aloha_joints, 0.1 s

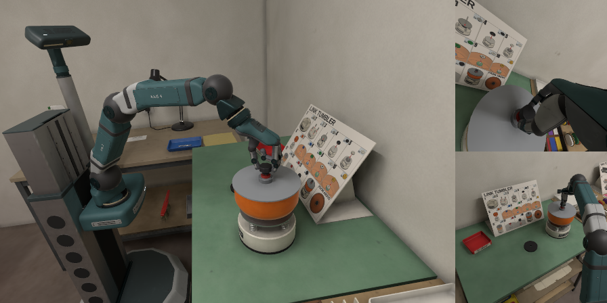R joints 29 26 60 57 0, 637 -298 238, 0 0 -100, 88 -48 0, 17, tips 16 25 125, 15 70 126, 7 45 69. Torso joints 413. Camera 519 -872 575, 3 90 -44, 99 -7 -8
[0.500, 0.459, 1.044, 0.991, 0.000, 0.18, 0.016, 0.025, 0.125, 0.015, 0.070, 0.126, 0.007, 0.045, 0.069, 0.413]

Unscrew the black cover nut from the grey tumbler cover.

[0.500, 0.459, 1.043, 0.991, 0.000, 0.02, 0.011, 0.038, 0.122, 0.020, 0.057, 0.123, 0.007, 0.045, 0.069, 0.413]
